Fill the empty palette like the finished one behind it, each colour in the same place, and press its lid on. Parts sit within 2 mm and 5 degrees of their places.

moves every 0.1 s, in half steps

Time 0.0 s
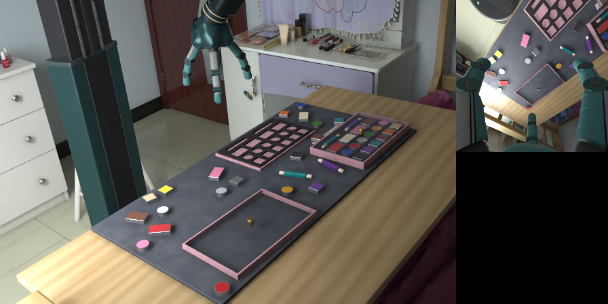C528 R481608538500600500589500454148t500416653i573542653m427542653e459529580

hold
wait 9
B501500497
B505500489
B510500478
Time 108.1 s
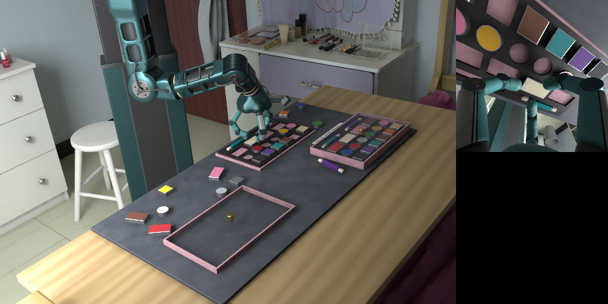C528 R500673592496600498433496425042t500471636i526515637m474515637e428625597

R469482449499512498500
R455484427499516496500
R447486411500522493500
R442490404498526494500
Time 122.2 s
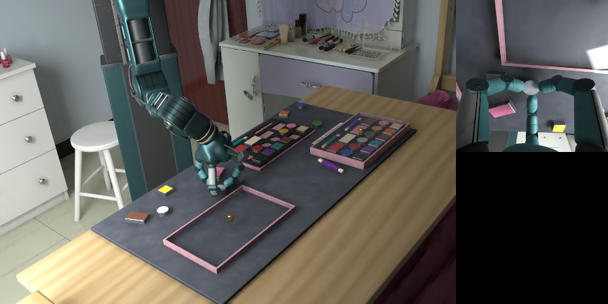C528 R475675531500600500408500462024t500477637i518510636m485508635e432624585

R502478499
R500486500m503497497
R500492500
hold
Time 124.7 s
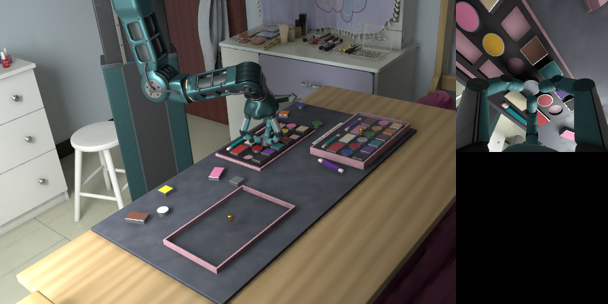C528 R507674586503600502466503406024t500477637i518510637m485508635e438624593

Rm504496497
Rm504496497
Rm504496497
Rm504495496
Rm504495496
Rm504495496
Rm504496497
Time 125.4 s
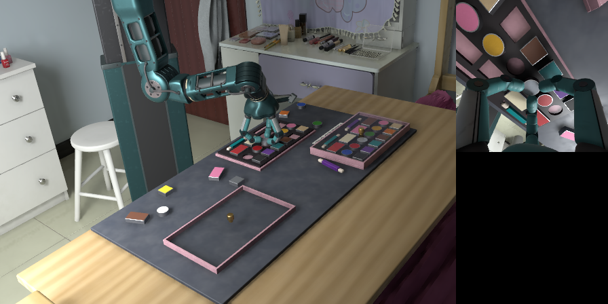C528 R507674586504600502466504406024t500477637i518511637m486508634e438624593

R500502500501500497500m503496497
Rm503496497
R497504499501500497500m503496497
R497508499m503496497
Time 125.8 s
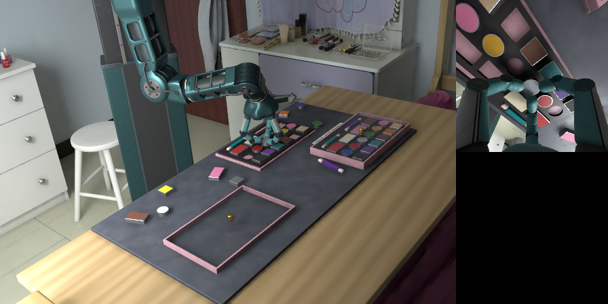C528 R507674586505600503466504406024t500477637i518511637m486508634e438624593

Rm503496497
Rm503496497
Rm503496497
Rm503496497
Rm503496497
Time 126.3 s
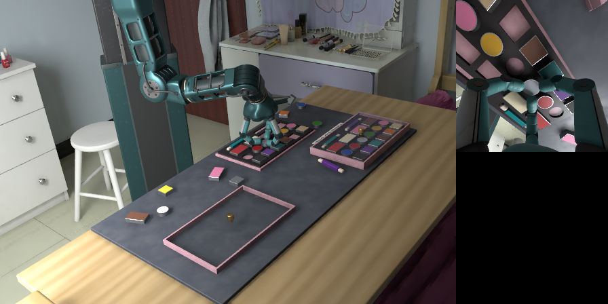C528 R507675586506600503466505406024t500477637i518511637m486508634e437624593

Rm503496497
Rm503496497
Rm503496498
Rt500503498i497498498m502497498
Rt500501499i499499499m501499499
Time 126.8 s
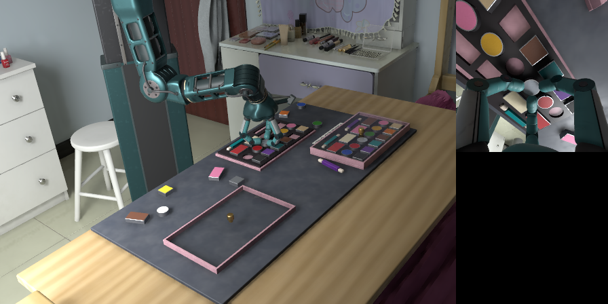C528 R507675586506600503466505406024t500477637i518511637m486508634e437624593

Rt500499500i501500500m499500500
Rt500498500i501501500m499501500
Rt500497500i502501500m498501500
Rt500498500i503502500m495503501
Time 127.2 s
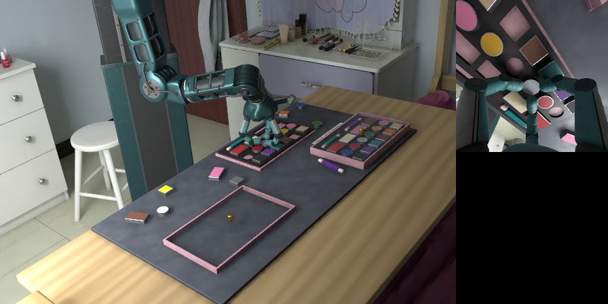C528 R507675586506600503466505406028t500474637i520511637m484509634e437624593

hold
hold
Rm498501501
R500492500i501501500
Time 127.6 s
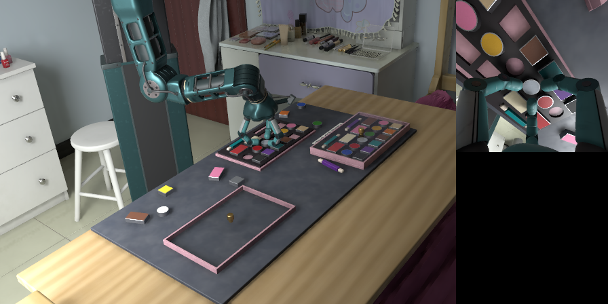C528 R507675586506600503466505406033t500474637i521512637m480511635e437624593

R502482499t500498500i503502500m498501501
R508476495501506502500t500493500i507504500m492504501
R516474487501516502500t500490506i511506508m488507509
R528476477501530502500t500485514i514508515m488507513
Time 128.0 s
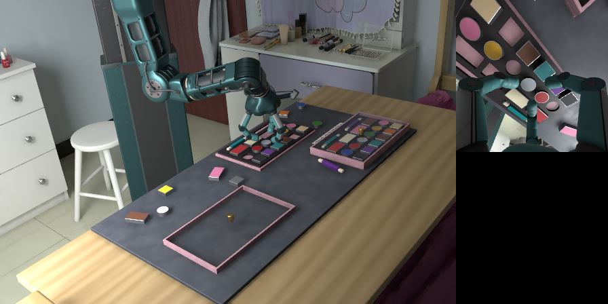C528 R510670584505600503458505409053t500465641i531518642m471517641e439624592

R536478467499544503500t500488514m488507514
R543482463501556504500i506503507
R548486460502562503500m496502504
R547488458501564502500t500499500
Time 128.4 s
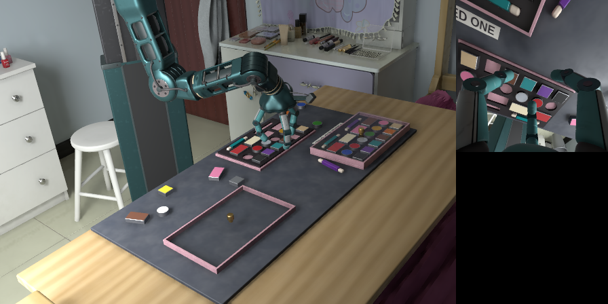C528 R519666576503600502424504435073t500456653i539523652m461523652e445623589

R545490459499564503500
R546494461499564503500
R548496460499562503500
R548498460499560503500
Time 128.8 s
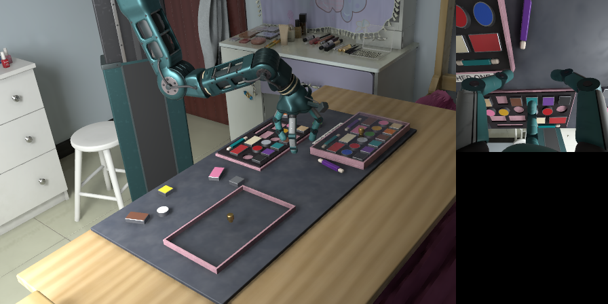C528 R530665566501600502402501478074t500455652i539523652m461523653e451621587

R546502461497558502500
R542506466497548502500
R537510469498536501500
R525516476499522498500
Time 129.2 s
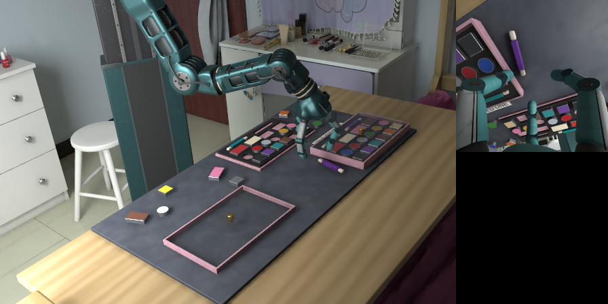C528 R539667559500600500401500511074t500455652i539523652m461523653e460618585

R513518487499510498500
R506510494
R502502499
hold
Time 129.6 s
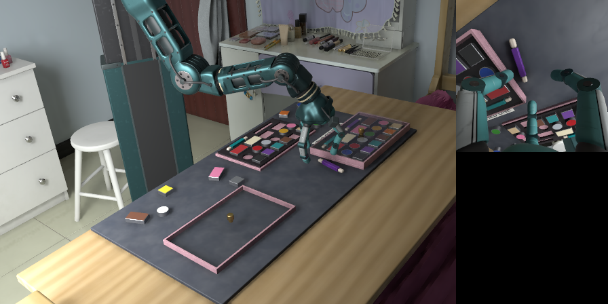C528 R540669558500600500401500514074t500455652i539523652m461523653e461617584

hold
hold
R498516501
R498530501
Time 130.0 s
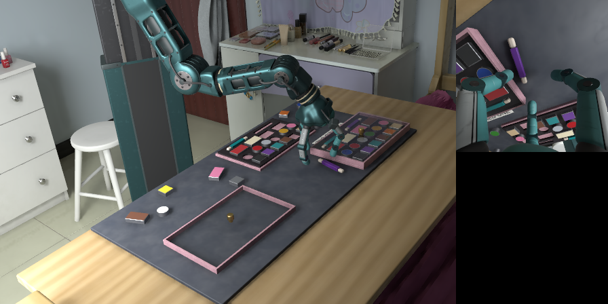C528 R539671558500600500401500514074t500455652i539523652m461523653e461617584

R498528501
R500520500
R500516500
R499510498
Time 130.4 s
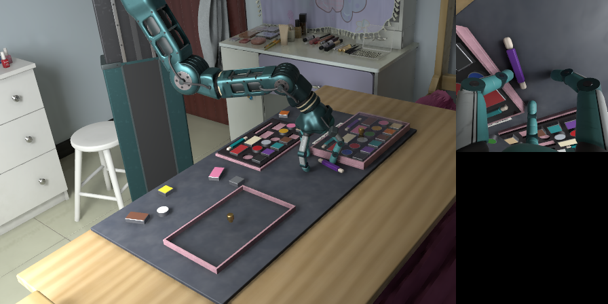C528 R539675558500600500401500514074t500455652i539523652m461523653e460617584

R491504494
R483502489
R480502487
R480500487
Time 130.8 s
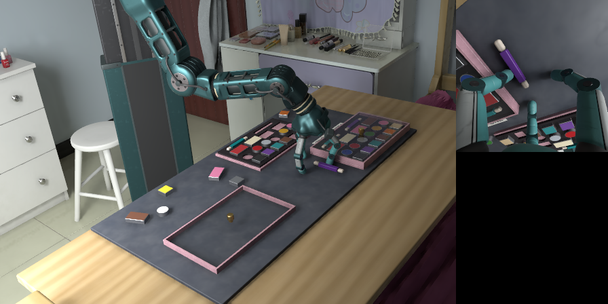C528 R536675556500600500401500514074t500455652i539523652m461523653e458618584

R490494492
R501484497
R503472501
R501466502
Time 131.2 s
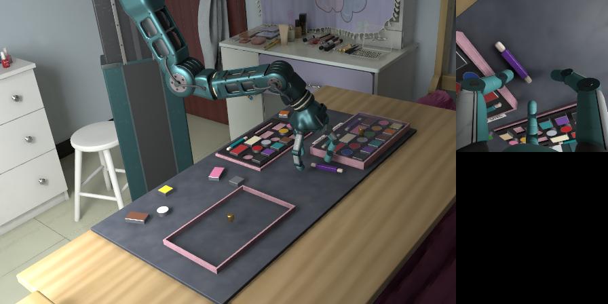C528 R536671555500600500401500514074t500455652i539523652m461523653e457618584

R501476502
hold
hold
hold
R511484495t500505494i495497494m505497493
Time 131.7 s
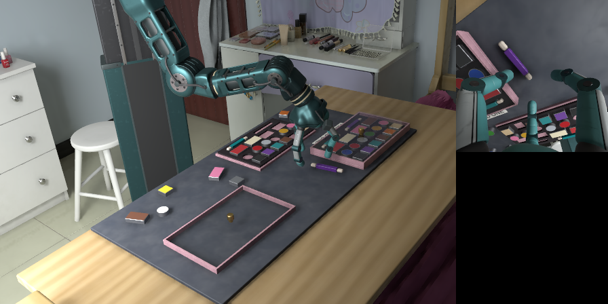C528 R536669555500600500401500514074t500455652i539523652m461523653e458618584

R525472491t500510489i491495487m510494486
R542490484t500512486i489494486m510494486
R553516480t500511490i491495491m509495491
R541528486t500507495i497498496m503498496
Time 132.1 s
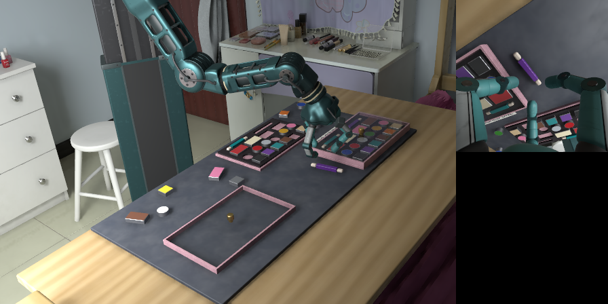C528 R542667553500600500401500514049t500467639i528516639m472516639e466614580

R519528492i498499498m502499498
R503518498t500500503i497498499m502499499
Rt500495505i494496498m506497498
Rt500496501i498499500m502499500
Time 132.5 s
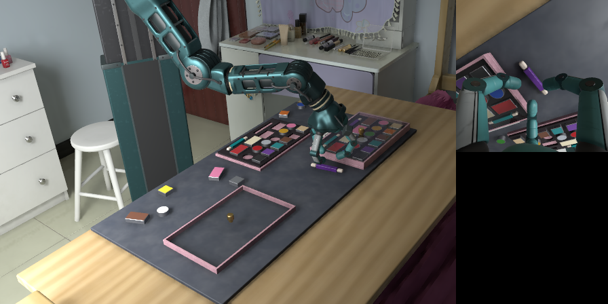C528 R546672551500600500401500514039t500470640i523513636m477514636e468612580

Rt500503497
Rt500505496
hold
hold
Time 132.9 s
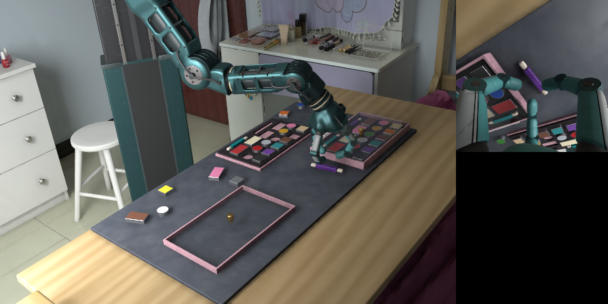C528 R547672551500600500401500514037t500473637i523513636m477513636e468612580

R502508499
R501520497
R501526497
R502526499
